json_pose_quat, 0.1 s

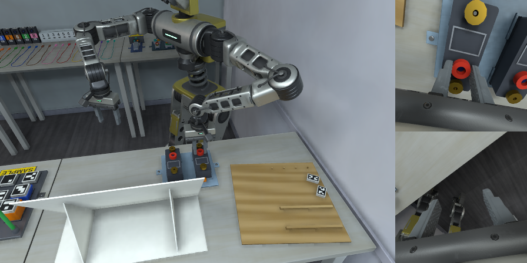R 440 -20 161, 0 0 -100, 55 -84 0, 68. L 237 295 76, 0 0 -100, 83 -56 0, 28. Base. Camera 726 843 772, -51 -58 -63, -74 67 -2
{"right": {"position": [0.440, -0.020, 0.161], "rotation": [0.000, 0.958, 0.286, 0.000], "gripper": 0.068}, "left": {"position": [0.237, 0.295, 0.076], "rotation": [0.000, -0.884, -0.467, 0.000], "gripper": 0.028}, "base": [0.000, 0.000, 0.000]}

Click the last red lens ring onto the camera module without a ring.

{"left": {"position": [0.237, 0.295, 0.073], "gripper": 0.014}}
